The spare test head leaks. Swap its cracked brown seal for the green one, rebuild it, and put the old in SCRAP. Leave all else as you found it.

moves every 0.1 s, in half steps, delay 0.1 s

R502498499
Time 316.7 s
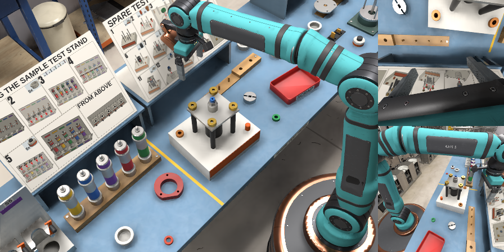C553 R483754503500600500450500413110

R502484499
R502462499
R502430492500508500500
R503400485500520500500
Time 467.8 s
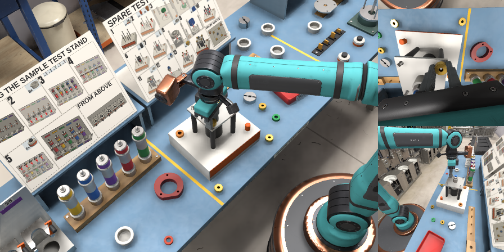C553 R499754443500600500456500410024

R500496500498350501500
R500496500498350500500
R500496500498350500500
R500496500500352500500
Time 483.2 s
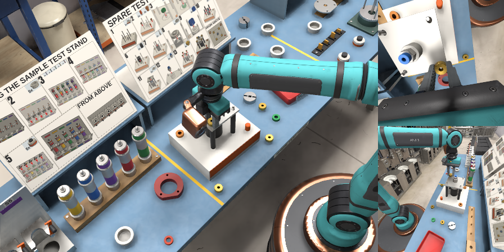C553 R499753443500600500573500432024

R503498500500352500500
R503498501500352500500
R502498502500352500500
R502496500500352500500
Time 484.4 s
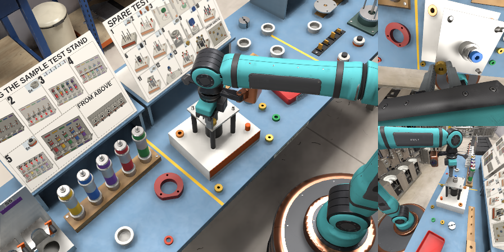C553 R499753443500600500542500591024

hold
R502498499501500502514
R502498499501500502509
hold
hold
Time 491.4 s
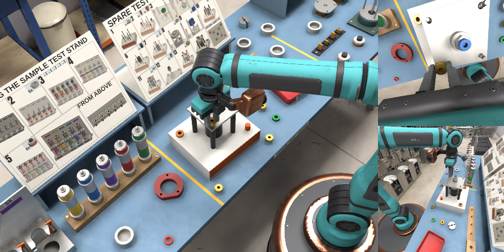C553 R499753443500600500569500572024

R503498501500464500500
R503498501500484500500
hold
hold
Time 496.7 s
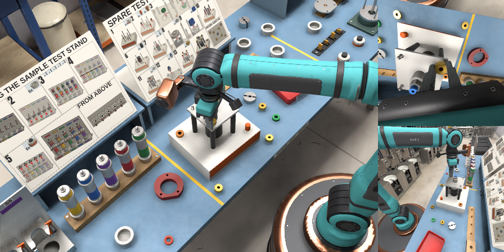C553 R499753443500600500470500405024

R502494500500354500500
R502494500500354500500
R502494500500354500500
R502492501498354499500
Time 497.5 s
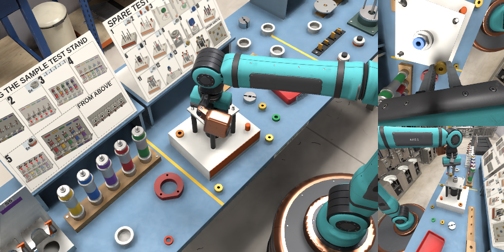C553 R499752443499600500597501477024

R502496500500432498500
R502498500502468498500
hold
hold
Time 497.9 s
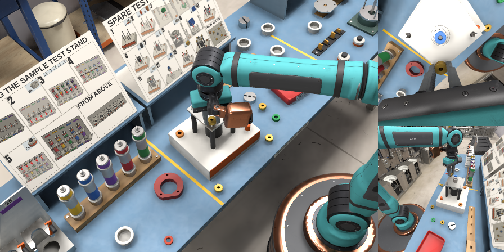C553 R499752443500600500599500516024

hold
hold
R502478500
R504458499
R512438500500496500500
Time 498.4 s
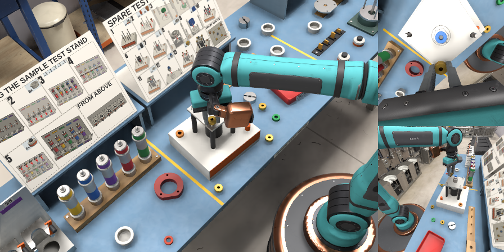C553 R499751443500600500599500517024

R525438498500490500500
R547466499500480500500
R567508498500472500500
R586548498500466500500
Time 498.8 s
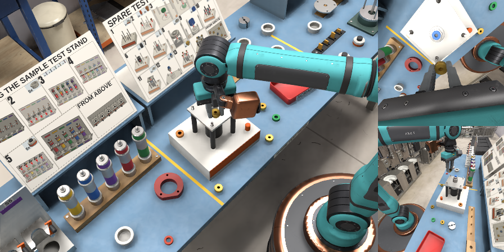C553 R503743443500600500597500523024

R594576497500462500500
R597590499500462500500
R596596500501462498500
R591602497501462498500
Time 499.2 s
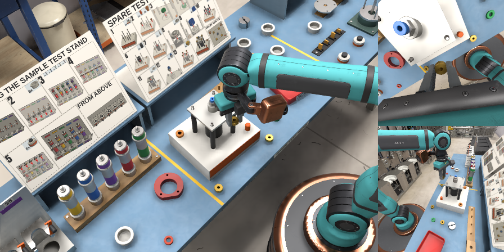C553 R518755443499600500590501543024

R585608496501466498500
R574614496500470500500
R562620497500474500500
R547624499500480500500
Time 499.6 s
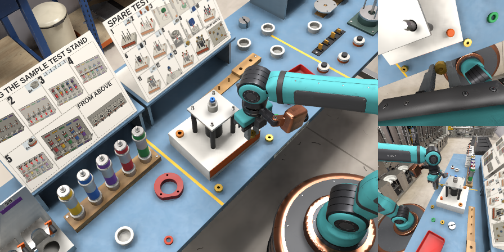C553 R531773442500600500581500559024

R534622498500486500500
R523604498
R513578498
R506546500
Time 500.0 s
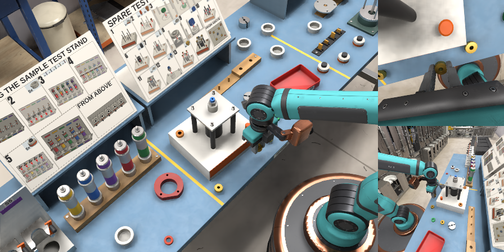C553 R536792442500600499576501565024

hold
R503506500
hold
hold
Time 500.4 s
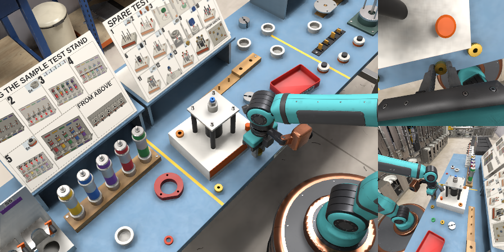C553 R537796442500600500576501565024

hold
R501504498501498498500
R501512498
R501520499
R500520500
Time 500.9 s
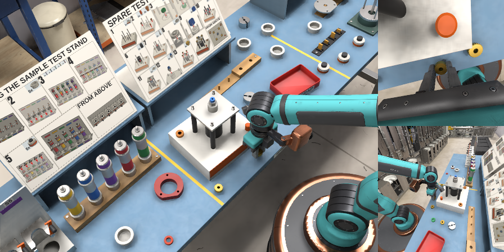C553 R537798442500600500575500566024

R500514500
hold
hold
hold
R501500499500500500514
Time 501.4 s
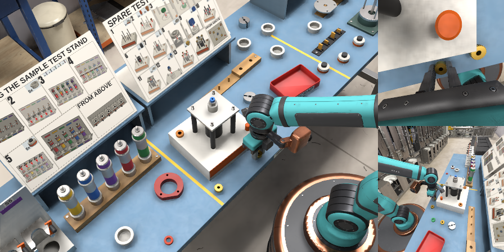C553 R537800442500600500575500566024

hold
hold
hold
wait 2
R503476500
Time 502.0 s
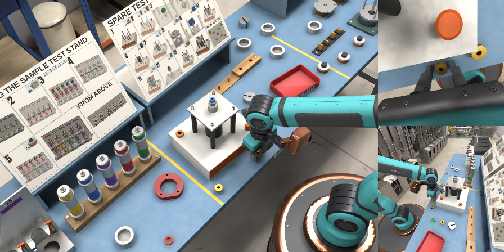C553 R537800442500600500575500566038

R503450500
R503414500
R501386499500500500510
R501366499
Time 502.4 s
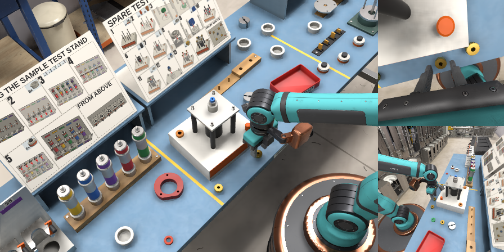C553 R537792442500600500575500566038

R501358499
R500354500
R499354501
R492354503
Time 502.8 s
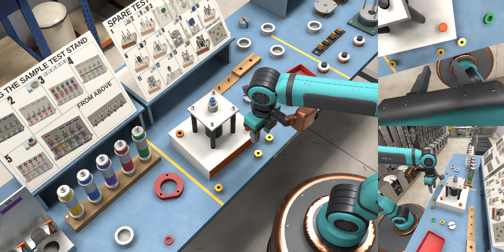C553 R537770442500600500575500566048

R479360508
R453376522
R425396535
R398430548
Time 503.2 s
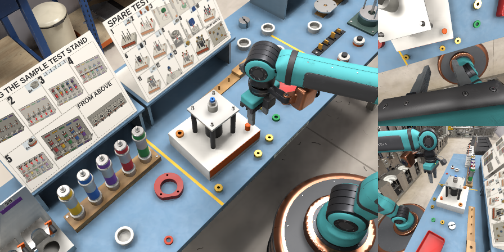C553 R533748444500600500575500566048

R381458553
R373482557
R374494557
R393500547
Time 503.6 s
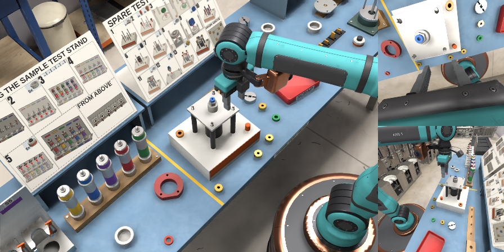C553 R514741453501600500575499566048

R420500536
R453498521
R477498511
R493498504500500503500
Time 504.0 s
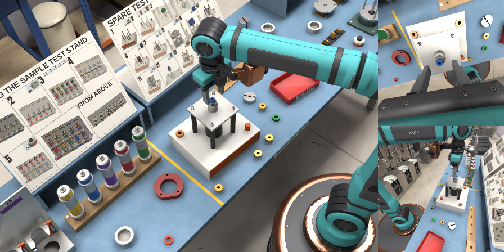C553 R501741458501600500575499566048

hold
hold
R501498499
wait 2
R501498499
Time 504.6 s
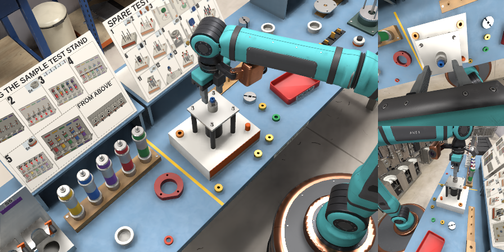C553 R500741459500600500575500566048

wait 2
R501518499
R501538499
R501558499
R501566499
